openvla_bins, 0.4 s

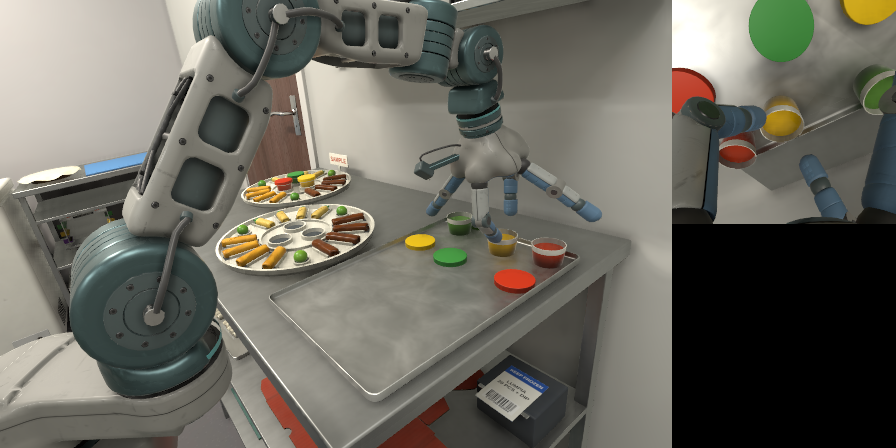R 270 -7 618, 38 81 44, 59 -58 56, 52, tips 0 -36 157, 124 0 139, 0 36 158, -124 0 138. Base. Camera 320, -14 -92 -37

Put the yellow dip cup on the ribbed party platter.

130 141 134 123 123 137 83 128 128 128 128 128 128 128 128 128 128 128 128 128 128 128
